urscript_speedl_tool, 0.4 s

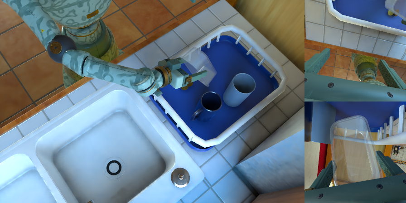R 199 846 497, 84 28 46, -53 37 76, 90. L 229 718 722, 0 100 0, -79 0 -61, 110. Camera 1889, 6 92 39, 100 -6 0

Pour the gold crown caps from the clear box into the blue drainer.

speedl(in_tool([0.006, -0.004, 0.006, 0.08, -0.08, 0.16]), a=5) # right
rq_move(57) # right
speedl(in_tool([0.000, 0.000, 0.000, 0.00, 0.00, 0.00]), a=5) # left
rq_move(0) # left
